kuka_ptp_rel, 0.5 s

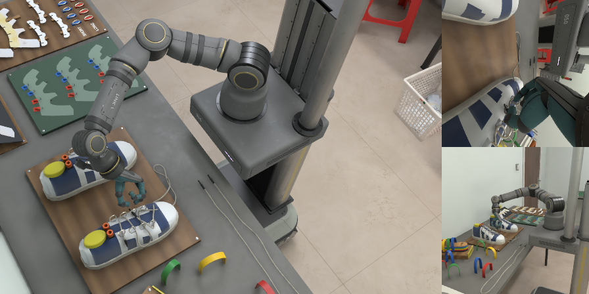R joints 45 76 74 87 145 -75 6, 481 111 901, 29 65 -71, -93 0 -37, 4, tips 15 27 90, 15 52 92, 6 36 63. Torso joints 576. Base. Camera 720 670 2103, -37 -41 -83, -82 56 9

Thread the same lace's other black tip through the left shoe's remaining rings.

PTP_REL {A1 -6.30, A2 0.87, A3 -1.64, A4 -6.56, A5 -2.40, A6 -5.85, A7 -4.52}
GRIP(4.5)
